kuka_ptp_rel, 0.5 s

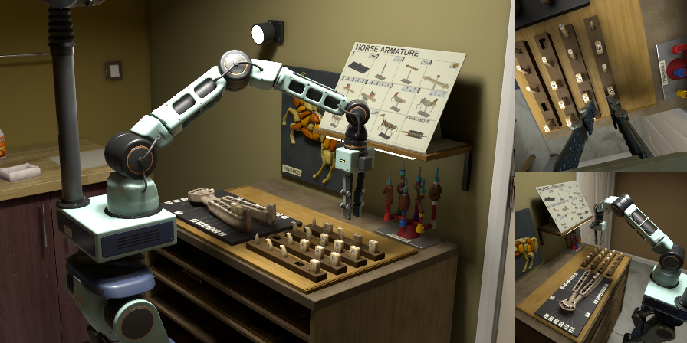R joints 2 53 -41 72 34 68 46, 584 -246 142, -1 0 -100, 100 2 -1, 28. Torso joints 407. Base. Camera -711 -1538 767, 57 77 -27, 80 -60 1

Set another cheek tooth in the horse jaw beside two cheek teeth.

PTP_REL {A1 9.42, A2 11.02, A3 2.83, A4 -16.37, A5 1.47, A6 3.31, A7 -0.27}
